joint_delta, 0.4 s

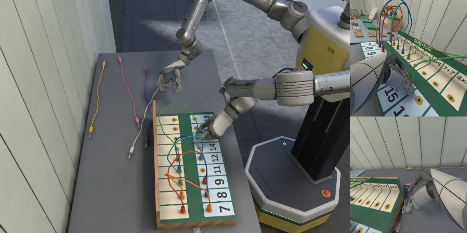R joints 91 74 -107 105 -146 18 -46, 681 -238 120, 24 67 -71, 94 -34 0, 11, tips 17 31 122, 18 70 124, 6 47 80, -11 44 71. L joints 102 26 -110 104 -140 76 6, 649 -7 72, 55 -45 -71, -63 -77 0, 0, tips 18 -40 122, 19 -63 123, 7 -47 71, -11 -45 63. Torso joints 642. Base. Camera 1068 783 1056, -26 -66 -71, -93 37 0

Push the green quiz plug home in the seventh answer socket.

R501498498498502499500499t500500500i500499500m500500499r500500499 L477433534402601621541500t505463476i508533474m500499497r500497497 B500500500
